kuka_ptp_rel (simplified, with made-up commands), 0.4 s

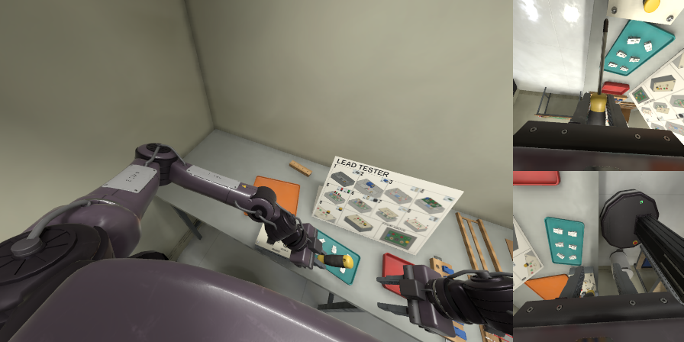R joints 98 101 -113 139 -68 3 38, 273 -268 219, 1 34 -94, -100 3 0, 48. L joints 64 32 -100 116 -30 -16 63, 313 -120 176, 0 -71 -70, 100 0 0, 26. Torso joints 830. Base. Head 20 50. Camera 126 24 756, 60 22 -77, 34 -94 0

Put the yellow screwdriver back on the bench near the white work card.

R: PTP_REL {A1 -5.25, A2 5.13, A3 1.20, A4 2.15, A5 -6.32, A6 -14.44, A7 -1.26}
L: GRIP(16.0)
